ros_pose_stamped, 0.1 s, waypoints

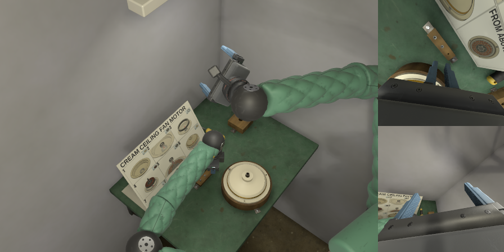R 660 41 1617, 89 -35 -31, -2 -69 72, 110. L 716 -15 934, 0 0 -100, 70 -72 0, 18. Camera 117 604 2392, 46 -39 -80, -68 -73 -4
right_pose: {position: {x: 0.6604, y: 0.0406, z: 1.6165}, orientation: {x: 0.785, y: 0.195, z: 0.480, w: 0.340}}
right_gripper: {position: 0.1100}
left_pose: {position: {x: 0.7162, y: -0.0147, z: 0.9336}, orientation: {x: -0.927, y: -0.375, z: 0.000, w: 0.001}}
left_gripper: {position: 0.0179}

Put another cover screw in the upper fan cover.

left_pose: {position: {x: 0.7260, y: -0.0015, z: 0.9275}, orientation: {x: -0.895, y: -0.447, z: 0.001, w: 0.001}}
